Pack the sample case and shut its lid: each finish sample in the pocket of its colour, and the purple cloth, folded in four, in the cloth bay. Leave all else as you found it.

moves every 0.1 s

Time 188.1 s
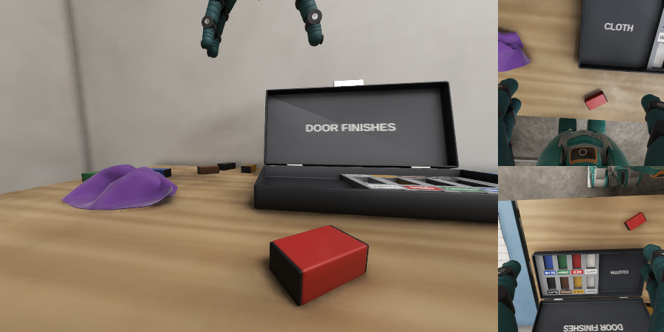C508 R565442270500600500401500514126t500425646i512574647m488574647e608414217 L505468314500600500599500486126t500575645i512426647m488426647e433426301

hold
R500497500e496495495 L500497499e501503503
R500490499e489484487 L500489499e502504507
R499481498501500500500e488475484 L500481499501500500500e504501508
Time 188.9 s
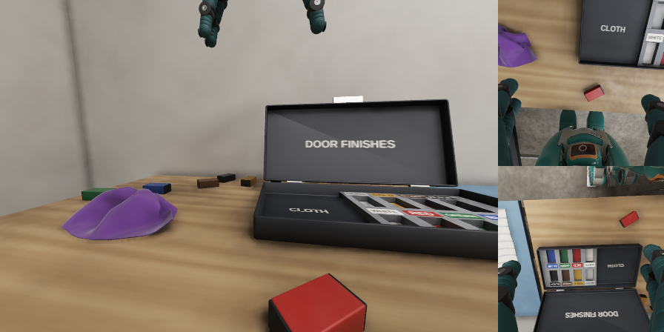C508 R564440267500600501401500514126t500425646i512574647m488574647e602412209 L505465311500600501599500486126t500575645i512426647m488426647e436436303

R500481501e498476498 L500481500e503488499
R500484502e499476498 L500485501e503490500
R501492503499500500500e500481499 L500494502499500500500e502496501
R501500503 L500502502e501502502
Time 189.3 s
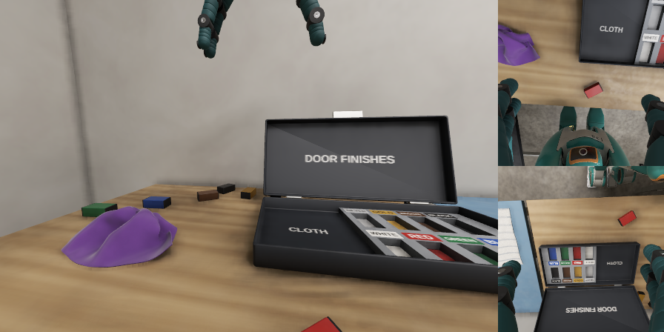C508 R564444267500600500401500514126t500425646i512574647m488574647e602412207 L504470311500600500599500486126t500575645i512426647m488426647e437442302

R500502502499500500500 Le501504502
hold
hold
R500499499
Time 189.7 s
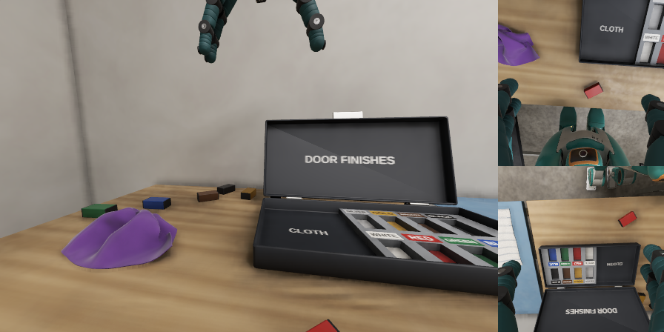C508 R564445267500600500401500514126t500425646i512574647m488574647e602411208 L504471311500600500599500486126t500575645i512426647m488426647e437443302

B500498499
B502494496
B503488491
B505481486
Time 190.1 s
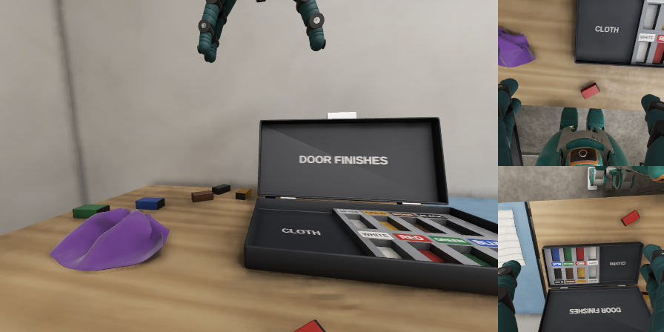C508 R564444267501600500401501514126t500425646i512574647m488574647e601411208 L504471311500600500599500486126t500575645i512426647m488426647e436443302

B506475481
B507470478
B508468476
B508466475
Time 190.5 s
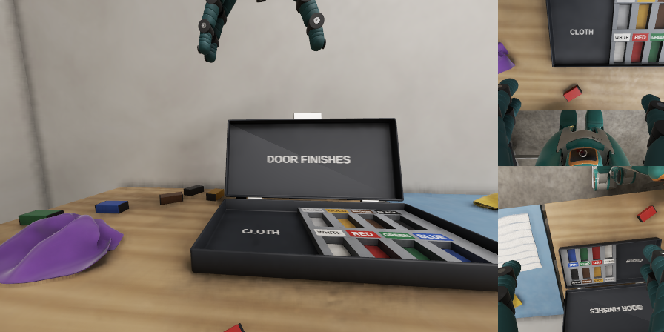C508 R564445267500600500401500514126t500425646i512574647m488574647e600411208 L504471311500600500599500486126t500575645i512426647m488426647e434443301

B508465474
B508465475
B508468476
B507471479
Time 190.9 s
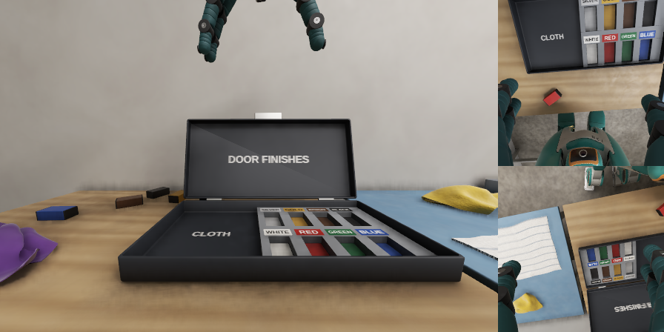C508 R564445267500600500401500514126t500425646i512574647m488574647e600411208 L504471311500600500599500486126t500575645i512426647m488426647e434443301

B506476482
B505481486
B503487490
hold
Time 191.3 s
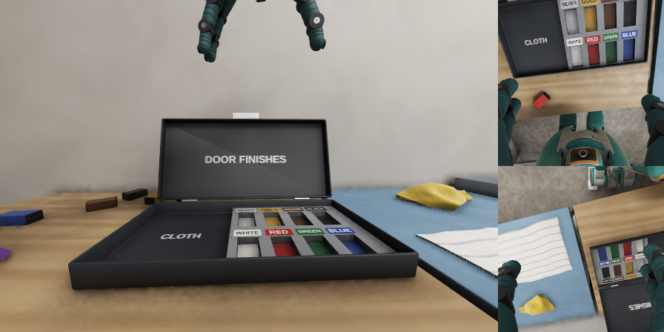C508 R564445267500600500401500514126t500425646i512574647m488574647e601411208 L504471311500600500599500486126t500575645i512426647m488426647e436443302

hold
hold
hold
hold
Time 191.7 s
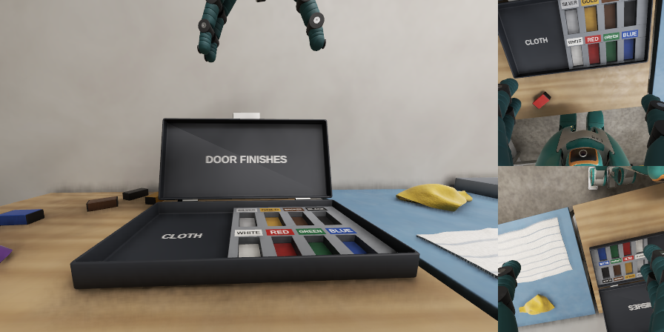C508 R564444267500600500401500514126t500425646i512574647m488574647e602411207 L504471311500600500599500486126t500575645i512426647m488426647e437443302

hold
hold
hold
R516523499502494501500t500506500i500494500m500494500e531521503 L482500492t500494500i500506500m500506500e477490493
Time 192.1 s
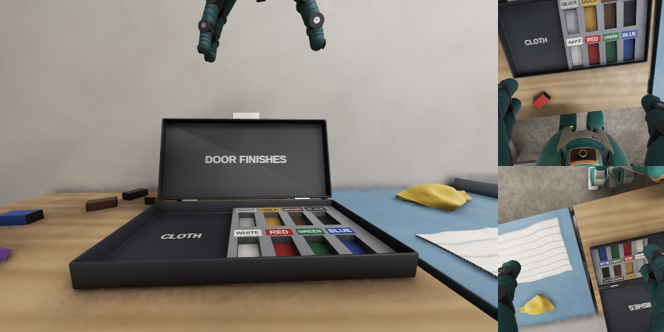C508 R565445267501600500401500513126t500425646i512573647m488573647e602411207 L504471310500600500599500486126t500575645i512426647m488426647e437443302

R533545498504488502500t500512500i500488500m500488500e555542503 L464500484t500488500i500512500m500512500e455481484
R540554497505486502500t500511500i500489500m500489500e559555501 L457499480t500488500i500511500m500511500e448477477
R539553497505486501500t500509499i500490499m500490499e554563503 L457499479t500490500i500511500m500511500e451480474
R538552497504486500500t500507500i500489500m500489500 L457499480t500493500i500511500m500511500e454490476
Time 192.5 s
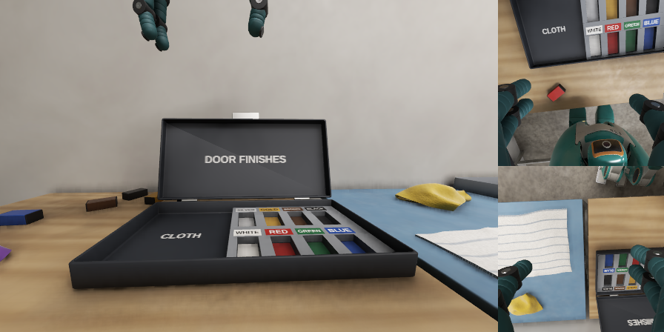C508 R581468266497600507400497492102t500439646i512559647m488559647e626434209 L485471302500600500599500486102t500560646i512441647m488441647e417434293

R536552498504486500500t500506500i500489500m500489500 L458500481t500495500i500511500m500511500e458499479
R537554499505485500500t500506500i500488500m500488500e533593510 L457500481t500495500i500511500m500511500
R537554499505485500500t500507500i500489500m500489500e520589498 L457499481t500494500i500511500m500511500
R536553502506484500500t500507500i500489500m500489500e508578486 L457499480t500493500i500511500m500511500
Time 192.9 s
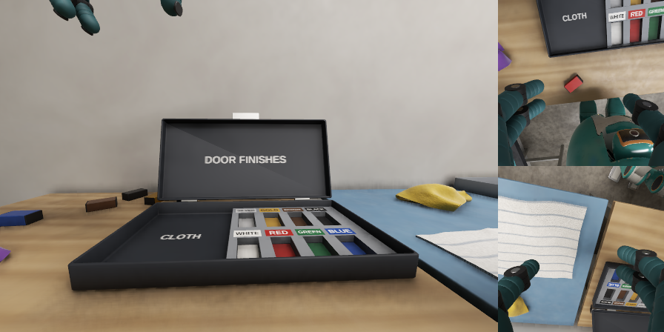C508 R597492266493599514405498469081t500447646i512545647m488545647e640472212 L467471293500600500599500486082t500554646i512455647m488455647e398435283

R530551509507482499500t500508500i500490500m500490500 L456500479t500492500i500511500m500511500
R508533523507481498500t500509500i500495500m500495500 L457500480t500491500i500505500m500505500
R485513537507482498500t500509500i500496500m500496500 L457501481t500491500i500505500m500505500
R472496542507485498500t500509500 L457500482499500500500t500491500
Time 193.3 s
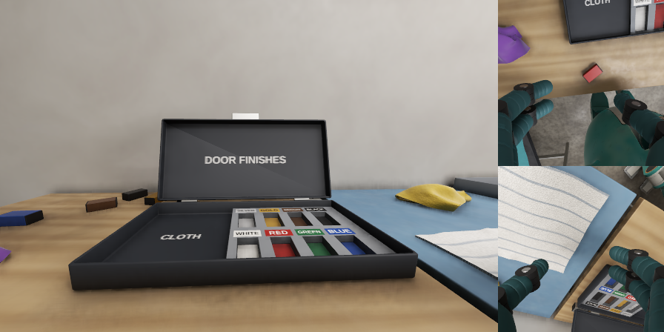C508 R597503278489597522416503445063t500457646i512538647m488538647e640487211 L448471285500600500599500486063t500543646i512463647m488463647e383440270

R469489539506487498500t500501500i500496500m500496500 L459500482t500492500
R474488531504491498500t500500499i500499500m500499500e496446515 L472500487t500496499i500506499m500506499
R481491523503494499500t500504499i500497499m500497499e494461514 L489500494i500501500m500501500
R486493520503496501500t500515498i500491498m500491498e496486517 Lt500498500
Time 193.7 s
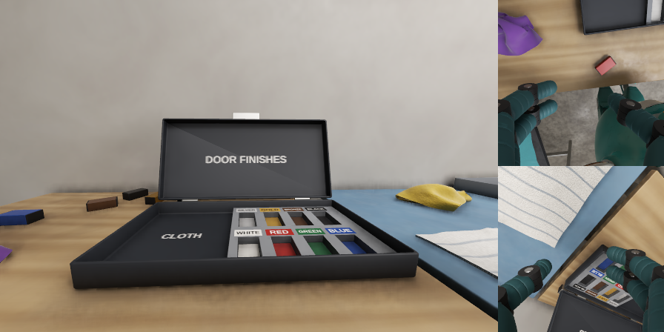C508 R586499290489596526425509435056t500461645i512534646m488534646e639466219 L439471280500600500599500486054t500538645i512466647m488466647e374444259

R487493519503496501500t500503500i500501500m500501500e497502524
R485493519503495500500 L500500501i500499500m500499500
R477490527504492499500
R469488536505490498500
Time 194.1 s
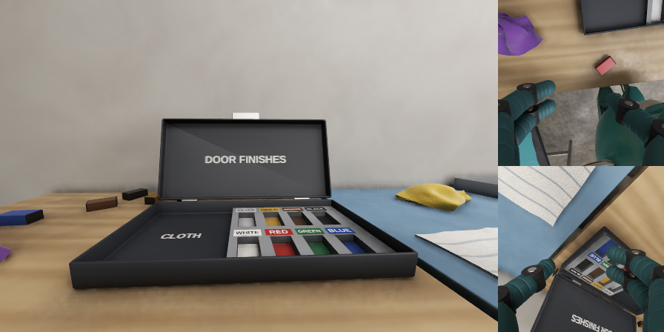C508 R578495300486595529432512428055t500463645i512535647m488535647e636471234 L439471280500600500599500486054t500536646i512465647m488465647e374444259

R466487540506489498500
R465486541506489498500e475504552
R465486540506488498500e472498547
R465486539506489497500e472496541
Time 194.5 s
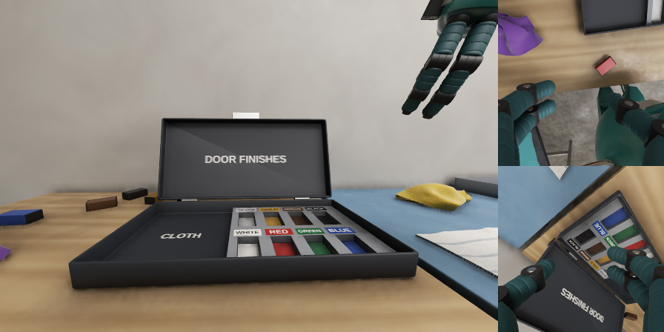C508 R562489318484593534446521419056t500463645i512536647m488536647e626474258 L439471281500600500599500486054t500536646i512465647m488465647e374444259

R465486541507489497500e470492537
R466487541507489498500e469491533
R465487540507489498500
R465488539507489497500
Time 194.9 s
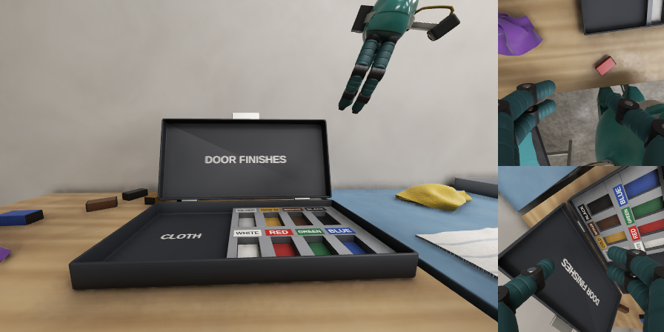C508 R547484335482590540461530413056t500463645i512536647m488536647e612470273 L439471281500600500599500486054t500536646i512465647m488465647e374444259

R463489540507489497500
R462491539507489497500
R461494537508489497500
R460496537508490497500
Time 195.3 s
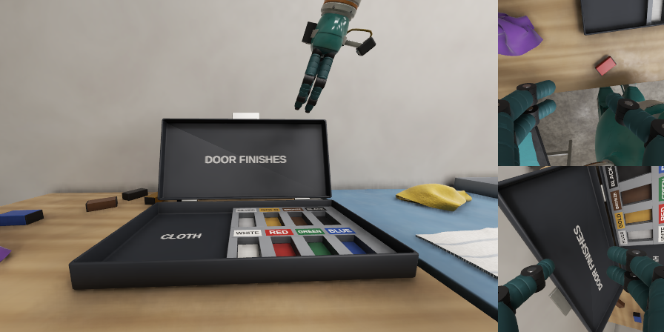C508 R530480352479587545477541412056t500463645i512536647m488536647e595467284 L439471281500600500599500486054t500536646i512465647m488465647e374444259

R459498536507490497500
R458499535507490496500
R458500535508490496500
R458501534508490497500
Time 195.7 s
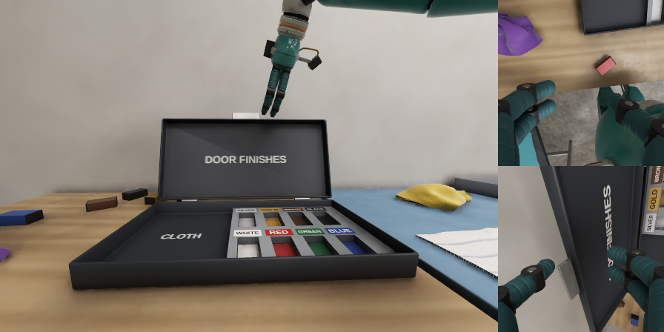C508 R512479367477584550494550414056t500463645i512536647m488536647e576463290 L439471281500600500599500486054t500536646i512465647m488465647e374444259

R462508529507491497500
R468516522506492497500
R482524509
R495528497502499500500
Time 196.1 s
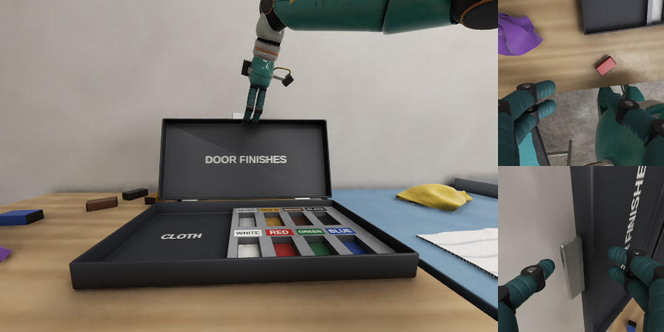C508 R500487373476581553504555417056t500463645i512536647m488536647e563464292 L439471281500600500599500486054t500536646i512465647m488465647e375444259

R502516483
R503498471
R502490463 L500500499
R502491461t500502500
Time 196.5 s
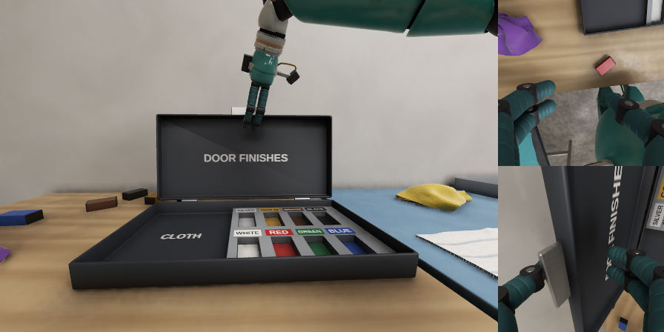C508 R501487361476580554503556418057t500461645i512536647m488536647e572468291 L439471280500600500599500486054t500536646i512465647m488465647e374444259

R502494459
R502497460
R501500460t500502500
R501502459
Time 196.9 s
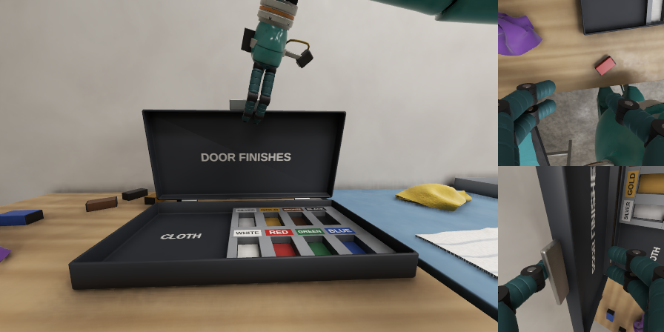C508 R502486343475580554503557418056t500463645i512536647m488536647e580468290 L439471280500600500599500486054t500536646i512465647m488465647e374444259

R501505459
R501508461
R501509461
R501512462
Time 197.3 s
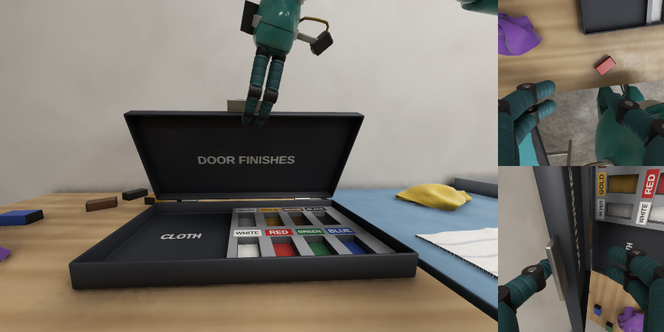C508 R502489326475580554503557418055t500463645i512536647m488536647e586470288 L439471280500600500599500486054t500536646i512465647m488465647e374444259

R501522463t500499500
R501532466t500499500
R502538470
R501541473499500499500
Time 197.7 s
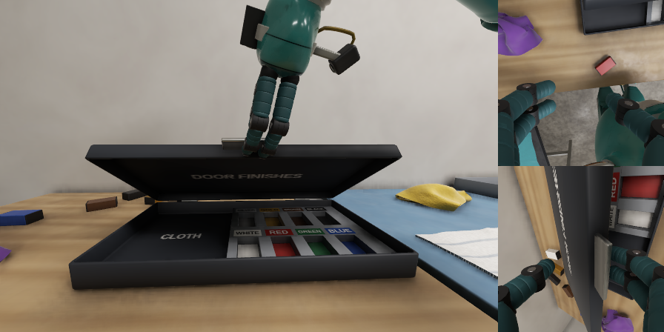C508 R503503312475581554503556417057t500463645i512536647m488538647e589477287 L439471280500600500599500486054t500536646i512465647m488465647e374444259

R501544477496500499500
R500545482493500500500
R500546486494500500500m500497500
R500544490
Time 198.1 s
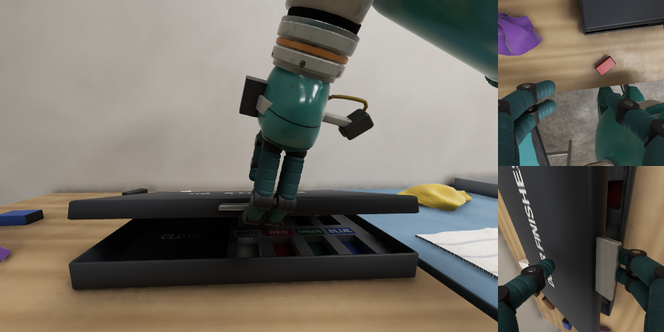C508 R503523304476584548503550414057t500463645i512536647m488538647e590489286 L439471280500600500599500486054t500536646i512465647m488465647e374444259

R500537493
R500532496m500496499 L500503502
R500523499m500495499 L501520510501499500500
R501516498 L501539518502497500500
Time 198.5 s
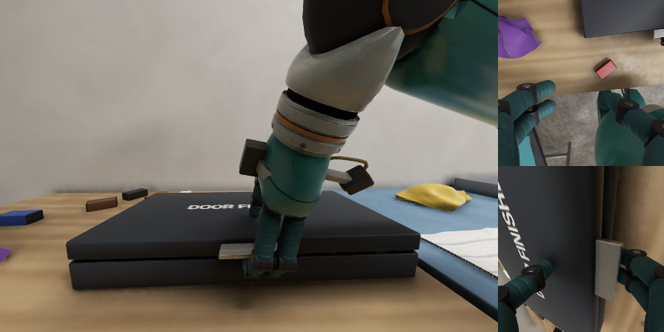C508 R503535302476584548503550413057t500463645i512536647m488538647e591499283 L439477283500600501599500487054t500536646i512465647m488465647e374444259

R501507488 L501549521502496501500
R501496478m500495500 L502550522502496501500
R500475480m500499500 L503549522502496500500
R501458493499501500500t500496500i500504500m500506500e494473510 L502549522503496500500
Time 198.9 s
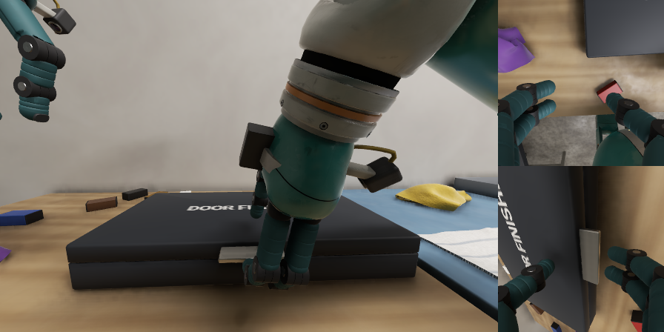C508 R504529295475584548503550414055t500463645i512536647m488534646e589499284 L440498293499600503600501494054t500536646i512465647m488465647e373449260

R510462513495508503500t500488500i500512500m500515500e505475504 L502548523503496500500
R520476532492516506500t500486500i500514500m500516500e517486495 L502546525503496500500
R525485541490521507500m500512500 L504537534503496500500
R525488543490521507500 L505525543503496500500
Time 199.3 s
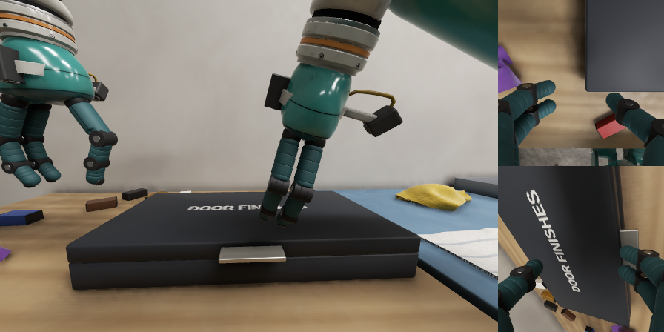C508 R512519309479588543478539410083t500449645i512549647m488550646e594491283 L441516305498600506600502499054t500536646i512465647m488465647e375454267

R526493543490521506500 L505514550502496500500e516505527
R525497541492520506500 L505505550502496500500e517504526
R516499525495513504500 L503500531e511501515
R506499509 L501499511e502501504
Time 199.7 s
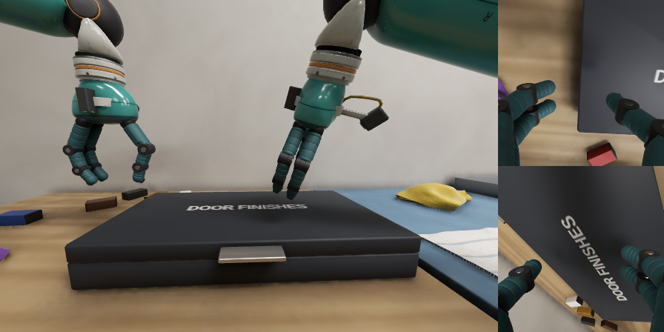C508 R520518322482591538455527415085t500448645i512550647m488551646e598490281 L443518322498600507600502504054t500536646i512465647m488465647e381455277

hold
R499499499501500499500 L499499499501500500500
L500500500
hold
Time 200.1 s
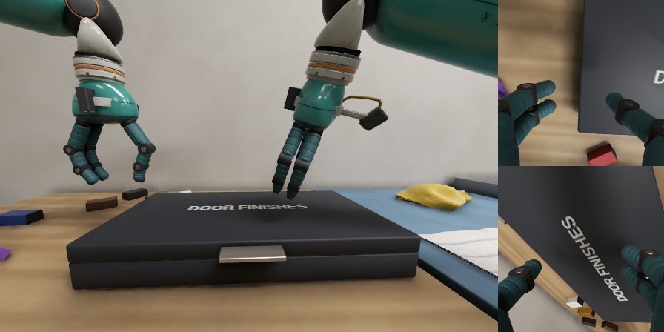C508 R520518322483591538455528415085t500448645i512550647m488551646e598490281 L443518322498600508600501504054t500536646i512465647m488465647e381456277

R501500503500502501500 L501500504
R510500518497509502500 L502500522501498500500
R521501535493517504500 L504500542502497500500
R526501543492521505500 L505501553502497500500
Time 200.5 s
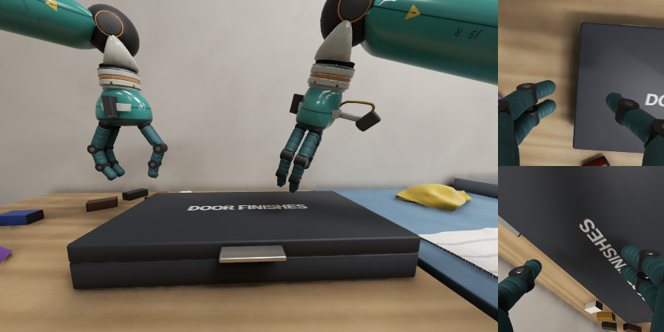C508 R526518332486593535441520422085t500448645i512550647m488551646e598490282 L444518334498600510600501506054t500536646i512465647m488465647e384457282

R526501544492523505500 L506501555502496500500
R526500544493523504500 L505501554502496500500e529503526
R526500543493523503500 L505501554503496501500e531504525
R526501543493523503500 L505500554504496501500e533505524
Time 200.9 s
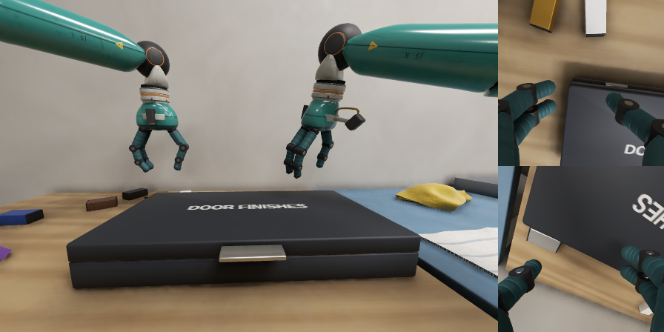C508 R537518351491596527417508445085t500448645i512550647m488551646e594487284 L446518357497599512599501512054t500536646i512465647m488465647e397459293

R526502543494523503500 L505501553503496500500
R524502542495523502500 L505500553503497500500
R522508539495524501500 L505505550503497500500
R517520529495525501500 L504518541504496500500
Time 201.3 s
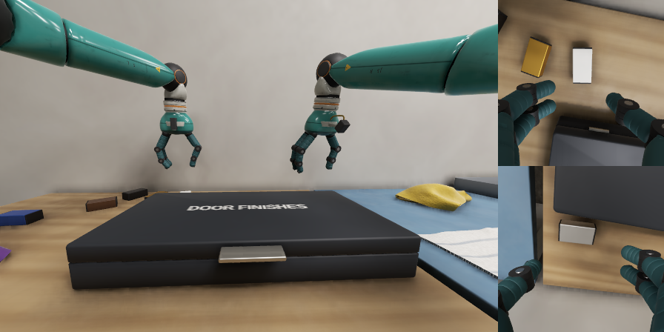C508 R547521368496598521403501477085t500448645i512550647m488551646e582482289 L449520378497599514598500518054t500536646i512465647m488465647e414464303

R511530519495525501500 L503532529504495500500
R505524510497516500500 L501527516
R501508504500506499500 L500510506
hold
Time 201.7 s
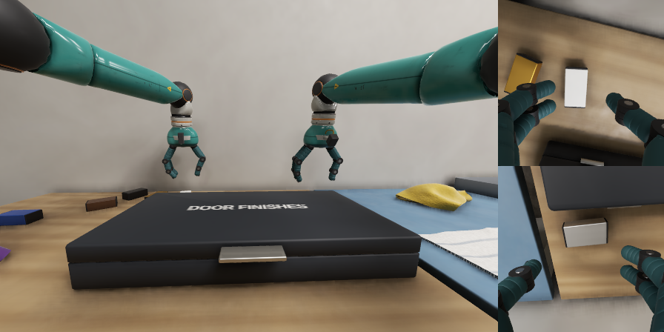C508 R549528371499598517400500496085t500448645i512550647m488551646e574482291 L449529384497599517598500521054t500536646i512465647m488465647e422469306

hold
R498516498500498500500t500501500i500499500m500499500 L498516499498500500500t500497500i500504500m500504500
R495531498500496500500 L497530498496500499500t500494499i500504499m500504499
R495535498500496500500 L497533497495500499500t500497500i500503500m500503500
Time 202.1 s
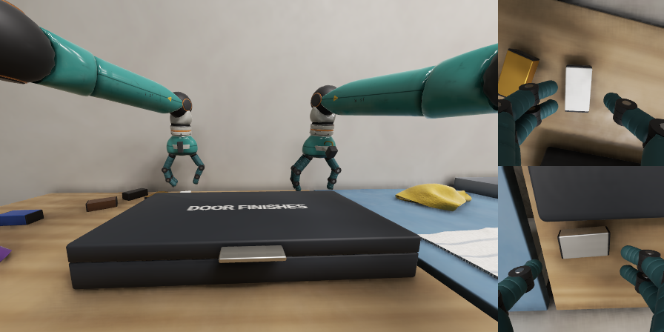C508 R548537371499598517400500493084t500449645i512550647m488550646e575486291 L448537383497599513598500521047t500532645i512468646m488468646e422473306

R496528499500497500500m500499500 L497526497496500499500t500493498i500505499m500505499
R498524499500498500500 L498522497t500501500i500501500m500501500
R499518499 L499519498i500499500m500499500
R500511500 L500511500
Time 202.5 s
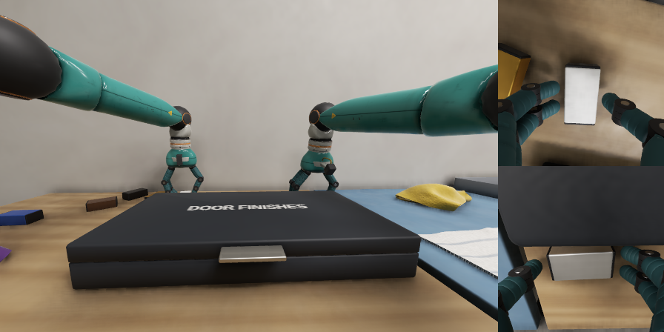C508 R547546370498598517400500490084t500449645i512550647m488550646e574491290 L448546382498599510598500521045t500532645i512469646m488469646e424478307

R500504500 L500504500
L500500500
Rt500504500i500496500m500495500 Lt500496500i500504500m500504500
Rt500511500i500489500m500489500 Lt500495500
Rt500508500i500494500m500494500 Li500505500m500505500
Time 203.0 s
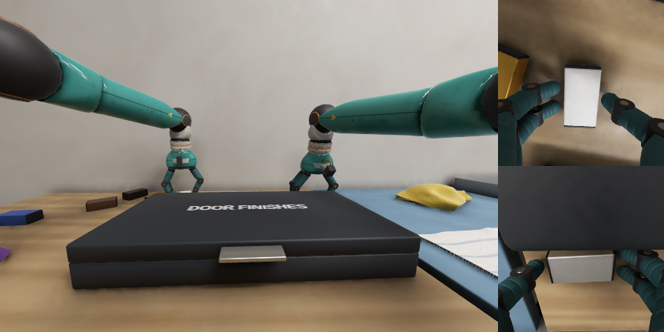C508 R547547370498598517400500490075t500453645i512546647m488545646e574492290 L448546382498599510598500521041t500530645i512471646m488471646e424479307

Rt500499500i500498500 Lt500495500i500504500m500504500
Rt500498500i500497500m500497500 Lt500496500i500504500m500504500
Rt500503500 Li500502500m500502500
Rt500514498i500491499m500490499 Lt500490497i500508498m500508498
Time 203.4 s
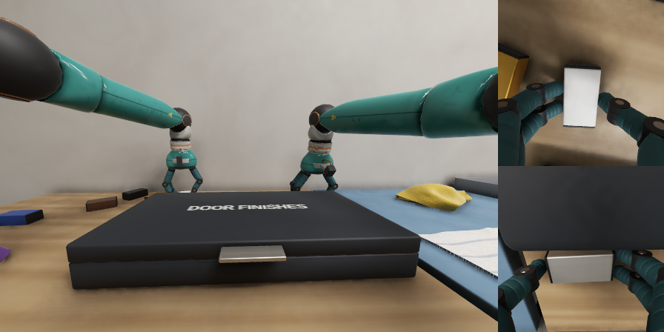C508 R547547370498598517400500490068t500456645i512541647m488541646e574492290 L448546382498599510598500521034t500526646i512475646m488474646e424479307

Rt500502500i500498500m500498500 Lt500482494i500513496m500513496
Rt500505500i500495500m500495500 Lt500483494i500513496m500513496
Rt500512499i500490499m500490499 Lm500513497
R500497500t500515498i500489499m500488499 L500497500t500486495i500512497m500512497
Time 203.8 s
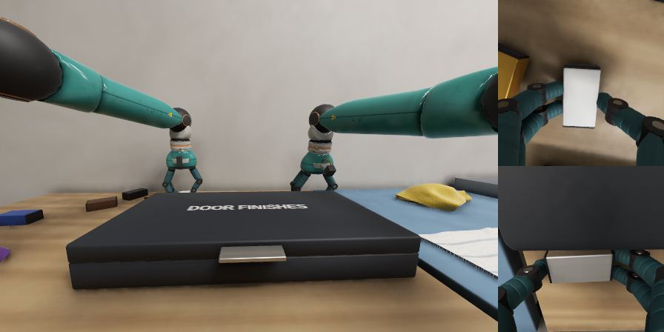C508 R547546370498598517400500490063t500459645i512539647m488539646e574492290 L448546382498599510598500521031t500524645i512476646m488476646e424479307

R500481500t500513498i500491499m500490499 L500482500i500511497
R500464500t500511499m500491499 L500466500t500488496m500511497
R500456499t500509499i500493499m500493499 L499459499i500510497m500510497
R499458495499499500500t500507500i500494500m500494500 L497460495i500510498
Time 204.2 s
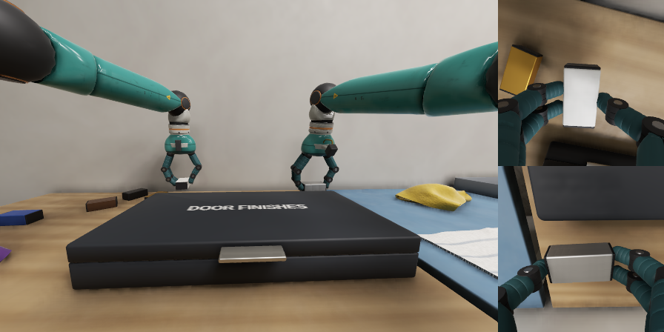C508 R547532370498598517400500490063t500459645i512539647m488539646e575486291 L447532382498599510598500521031t500524645i512476646m488476646e423473306

R500465483499495500500t500506500i500495500m500495500 L487468486500502500500t500489497i500509498m500510498
R501474468499490500500 L476477476499503500500
R502488455499487500500t500507499 L469486468499503500500m500509498
R501496449499485500500t500508499i500494499m500494499 L467492464500503499500t500489497
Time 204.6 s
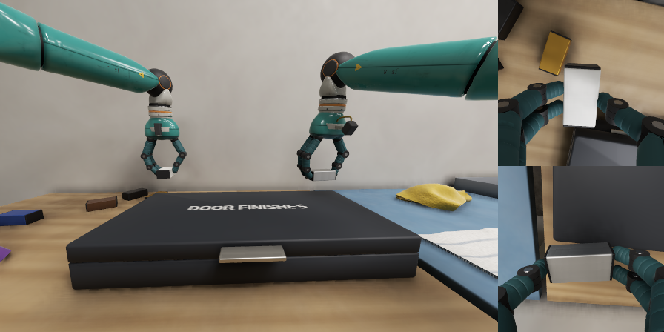C508 R548523355496599517403500475064t500458646i512539647m488539647e588485287 L437523371498599511599500517031t500524645i512476646m488476646e407466300

R501500447499484499500 L467495462500503499500t500490497i500508498m500508498
R501500447498483500500e536504480 L469496461499503500500t500491497i500507498
R501501447498484500500t500507499e534499479 L476497458499503500500m500507498
R501501447498484500500e533493478 L481498455499503500500
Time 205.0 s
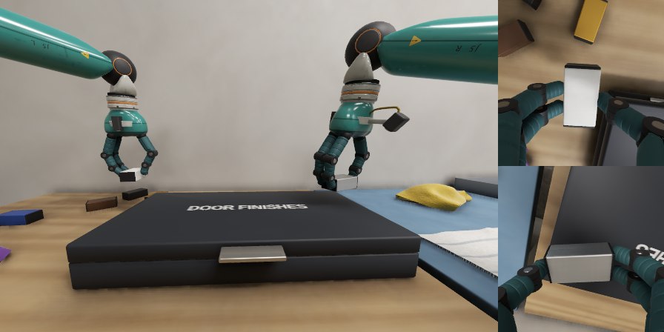C508 R548523333494599515412501453064t500458645i512539647m488539646e604487278 L425522354499599511599500513031t500524645i512476646m488476646e388462286

R500501447498484500500e530493478 L487498452499504500500
R501501446498484501500e527497478 L492499451499504500500
R501501447499484501500i500495500m500495500 L496500451499503499500
R501501446499483500500 L498501450499503499500
